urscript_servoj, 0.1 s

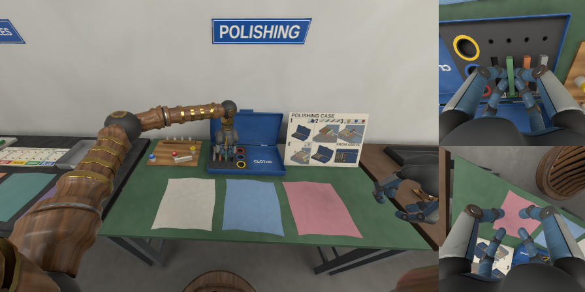R joints 107 90 -69 133 105 -105 -42, 359 -530 1079, 0 0 -100, 34 94 0, 50, tips 0 -35 179, 34 0 179, 0 34 179, -34 0 179. L joints 18 90 -95 84 90 -85 17, 734 -12 906, 0 1 -100, -67 74 0, 18, tips 0 18 178, 20 -5 178, 3 -20 178, -17 3 177. Torso joints 252. Base. Camera 120 0 1505, 75 3 -66, 4 -100 0
servoj([1.8656, 1.5728, -1.2012, 2.3268, 1.8278, -1.8334, -0.7264]) # right
rq_move(190) # right
set_thumb([0.000, -0.035, 0.179]) # right
set_index([0.034, 0.000, 0.179]) # right
set_middle([0.000, 0.034, 0.179]) # right
set_ring([-0.034, 0.000, 0.179]) # right
servoj([0.3218, 1.5687, -1.6552, 1.4578, 1.5678, -1.4900, 0.3002]) # left
rq_move(231) # left
set_thumb([0.000, 0.018, 0.178]) # left
set_index([0.020, -0.005, 0.178]) # left
set_middle([0.003, -0.020, 0.178]) # left
set_ring([-0.017, 0.003, 0.177]) # left
set_torso([0.252])
set_base([0.000, 0.000, 0.0000])

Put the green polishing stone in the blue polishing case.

rq_move(226) # left
set_thumb([0.000, 0.020, 0.178]) # left
set_index([0.022, -0.004, 0.178]) # left
set_middle([0.002, -0.022, 0.178]) # left
set_ring([-0.020, 0.002, 0.177]) # left
set_base([0.000, 0.000, 0.0001])
